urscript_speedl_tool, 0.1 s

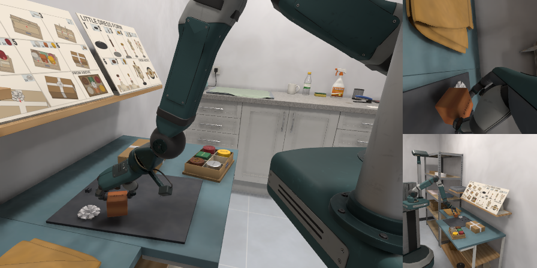R -197 357 564, -15 84 53, -96 0 -27, 28, tips 15 17 124, 16 77 125, 6 44 65. Base. Camera 439, 2 30 95, 100 -6 0

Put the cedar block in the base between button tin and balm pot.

speedl(in_tool([-0.057, -0.034, -0.084, 0.00, 0.00, 0.00]), a=5)
rq_move(219)
set_thumb([0.000, 0.000, 0.000])
set_index([0.000, 0.000, 0.000])
set_middle([0.000, 0.010, -0.015])
set_base([0.000, 0.000, 0.00])
